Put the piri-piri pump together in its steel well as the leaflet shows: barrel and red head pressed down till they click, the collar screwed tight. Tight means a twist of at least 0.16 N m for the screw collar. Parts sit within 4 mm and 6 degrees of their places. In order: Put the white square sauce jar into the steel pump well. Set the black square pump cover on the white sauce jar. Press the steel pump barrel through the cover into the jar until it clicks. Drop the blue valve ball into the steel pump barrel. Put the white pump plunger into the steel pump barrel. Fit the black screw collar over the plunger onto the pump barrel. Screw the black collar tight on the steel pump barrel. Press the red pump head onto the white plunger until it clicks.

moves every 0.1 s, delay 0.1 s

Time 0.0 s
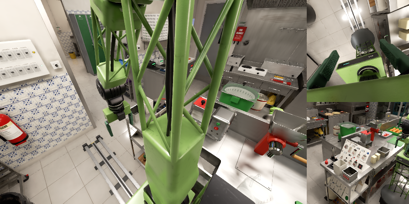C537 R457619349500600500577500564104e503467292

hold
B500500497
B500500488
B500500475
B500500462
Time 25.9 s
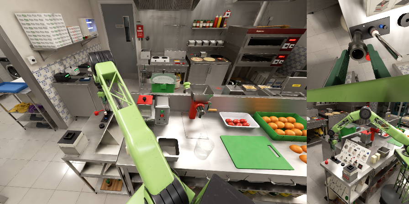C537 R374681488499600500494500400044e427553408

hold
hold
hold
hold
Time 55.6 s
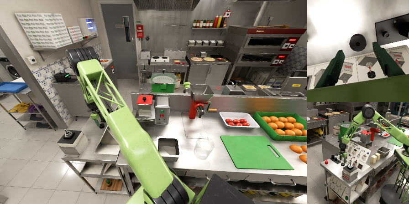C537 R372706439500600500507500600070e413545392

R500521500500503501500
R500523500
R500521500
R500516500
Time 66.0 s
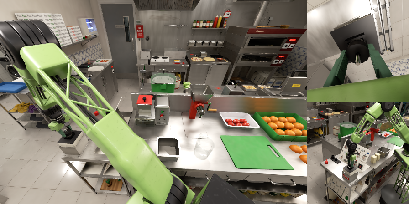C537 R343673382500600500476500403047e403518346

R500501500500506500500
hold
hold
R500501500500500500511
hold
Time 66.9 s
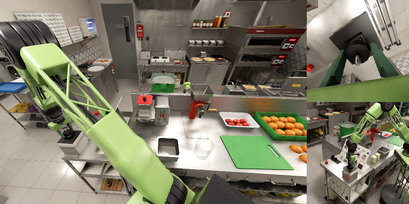C537 R343674382500600500465500406059e403518346

R500500500500466500500
R500500500500460500500
R500500500500459500500
R500500500500460500500
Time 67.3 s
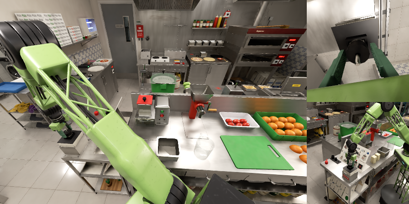C537 R343674382500600500508500400059e403518346

R500500500500460500500
R500500500500460500500
R500500500500459500500
R500500500500459500500
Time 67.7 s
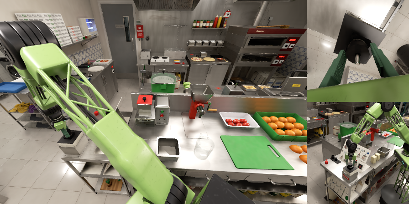C537 R343674382500600500563500423059e403518346

R500500500500460500500
R500500500500460500500
R500500500500459500500
R500500500500459500500
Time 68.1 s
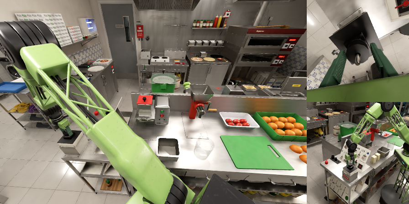C537 R343674382500600500596500473059e403518346

R500500500500460500500
R500500500500460500500
R500500500500460500500
R500500500500460500500
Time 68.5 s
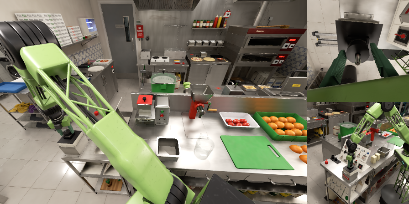C537 R343674382500600500594500533059e403518346

R500500500500459500500
R500500500500459500500
R500500500500460500500
R500500500500460500500
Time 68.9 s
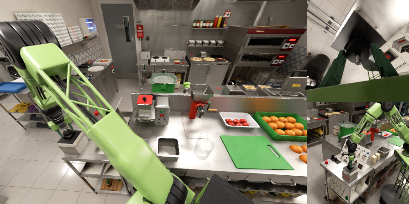C537 R343674382500600500558500581059e403518346

R500500500500459500500
R500500500500459500500
R500500500500460500500
R500500500500460500500
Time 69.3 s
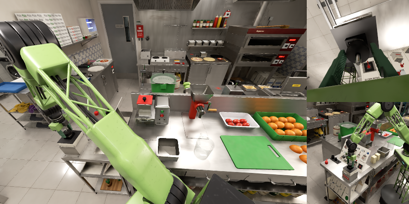C537 R343674382500600500501500600059e403518346

R500500500500459500500
R500500500500459500500
R500500500500460500500
R500500500500460500500
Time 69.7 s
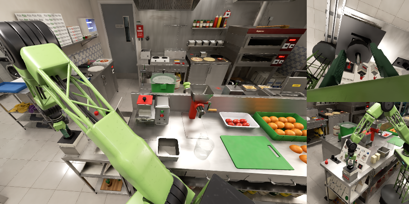C537 R343674382500600500444500583059e403519347

R500500500501459500500
R500500500501459500500
R500500500500460500500
R500500500500460500500
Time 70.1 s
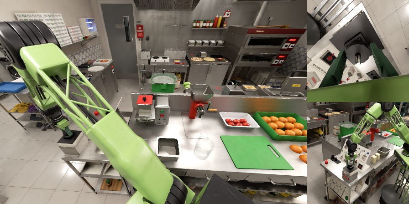C537 R343674382500600501407500536059e403518346

R500500500500460500500
R500500500500459500500
R500500501500459500500
R500500500500460500500
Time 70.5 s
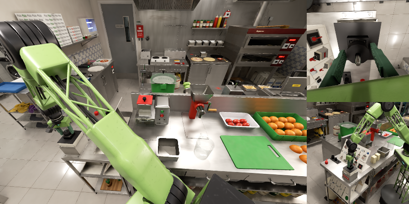C537 R343674382500600500403500476059e403518346

R500500499500468500500
R500500500500483500500
hold
hold
